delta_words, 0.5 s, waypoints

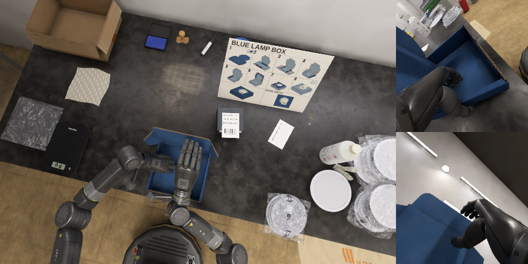R -32 816 133, 22 26 94, 6 -97 25, 66, tips 15 7 125, 21 87 125, 4 87 125, -13 87 122, -27 90 109. L -163 1093 86, -7 100 2, -99 -7 13, 74, tips 15 -3 124, 21 -92 125, 3 -92 124, -12 -85 122, -27 -86 109. Base. Camera 1113, 0 97 23, 100 0 0

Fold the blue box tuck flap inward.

R right 7 up 18 away 33 tipnear 16 tipleft 4t500500500i500500500m500499500r500500500l500500500 L left 4 down 9 near 1 tipleft 2 close 3t500498500i500503500m501503501r500500500l500500500 B500500500
